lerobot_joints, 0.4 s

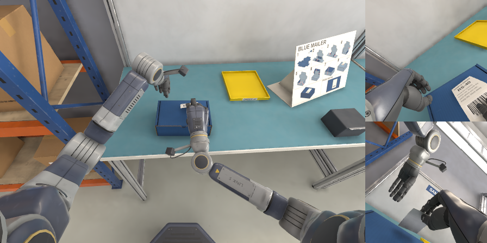R joints 44 26 -101 93 -82 -54 102, 556 -28 1063, 91 7 -40, 40 4 92, 0, tips 14 41 123, 24 51 126, 5 52 125, -10 43 56, -22 42 51. L joints 13 57 -47 76 22 -81 38, 637 70 1062, 3 -8 -100, -100 -1 -3, 10, tips 15 -34 124, 21 -59 125, 4 -59 125, -12 -60 122, -28 -62 109. Torso joints 680. Base. Head 0 52. Camera 109 0 1534, 62 0 -79, 0 -100 0
{"right_j1.pos": 43.9, "right_j2.pos": 26.5, "right_j3.pos": -100.6, "right_j4.pos": 93.4, "right_j5.pos": -82.1, "right_j6.pos": -54.0, "right_j7.pos": 101.9, "right_grip.pos": 0, "right_thumb_x.pos": 14.3, "right_thumb_y.pos": 41.2, "right_thumb_z.pos": 123.4, "right_index_x.pos": 23.9, "right_index_y.pos": 50.6, "right_index_z.pos": 125.7, "right_middle_x.pos": 5.2, "right_middle_y.pos": 52.4, "right_middle_z.pos": 124.8, "right_ring_x.pos": -9.9, "right_ring_y.pos": 43.1, "right_ring_z.pos": 56.1, "right_little_x.pos": -21.7, "right_little_y.pos": 41.6, "right_little_z.pos": 50.7, "left_j1.pos": 13.0, "left_j2.pos": 57.0, "left_j3.pos": -47.3, "left_j4.pos": 76.0, "left_j5.pos": 22.3, "left_j6.pos": -81.0, "left_j7.pos": 37.7, "left_grip.pos": 10, "left_thumb_x.pos": 14.9, "left_thumb_y.pos": -34.4, "left_thumb_z.pos": 124.1, "left_index_x.pos": 21.4, "left_index_y.pos": -58.7, "left_index_z.pos": 125.1, "left_middle_x.pos": 4.0, "left_middle_y.pos": -59.3, "left_middle_z.pos": 124.8, "left_ring_x.pos": -12.2, "left_ring_y.pos": -59.8, "left_ring_z.pos": 121.6, "left_little_x.pos": -27.6, "left_little_y.pos": -61.9, "left_little_z.pos": 109.5, "t1.pos": 680.0, "forward.pos": 0.0, "left.pos": 0.0, "turn_left.pos": 0.0, "pan.pos": 0.2, "tilt.pos": 51.7}

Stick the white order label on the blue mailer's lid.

{"right_j1.pos": 32.9, "right_j2.pos": 25.1, "right_j3.pos": -91.5, "right_j4.pos": 89.4, "right_j5.pos": -83.0, "right_j6.pos": -59.2, "right_j7.pos": 100.5, "right_grip.pos": 0, "right_thumb_x.pos": 15.9, "right_thumb_y.pos": 53.7, "right_thumb_z.pos": 118.9, "right_index_x.pos": 21.2, "right_index_y.pos": 41.5, "right_index_z.pos": 121.4, "right_middle_x.pos": 5.0, "right_middle_y.pos": 43.7, "right_middle_z.pos": 120.0, "right_ring_x.pos": -10.0, "right_ring_y.pos": 43.4, "right_ring_z.pos": 56.0, "right_little_x.pos": -21.3, "right_little_y.pos": 41.6, "right_little_z.pos": 50.6, "left_j1.pos": 13.0, "left_j2.pos": 57.0, "left_j3.pos": -47.3, "left_j4.pos": 76.1, "left_j5.pos": 22.2, "left_j6.pos": -81.0, "left_j7.pos": 37.7, "left_grip.pos": 10, "left_thumb_x.pos": 14.8, "left_thumb_y.pos": -34.4, "left_thumb_z.pos": 124.1, "left_index_x.pos": 21.4, "left_index_y.pos": -58.9, "left_index_z.pos": 125.1, "left_middle_x.pos": 3.7, "left_middle_y.pos": -60.0, "left_middle_z.pos": 124.9, "left_ring_x.pos": -12.2, "left_ring_y.pos": -59.7, "left_ring_z.pos": 121.6, "left_little_x.pos": -27.6, "left_little_y.pos": -61.9, "left_little_z.pos": 109.5, "t1.pos": 680.0, "forward.pos": 0.0, "left.pos": -0.1, "turn_left.pos": 0.0, "pan.pos": 0.1, "tilt.pos": 51.7}
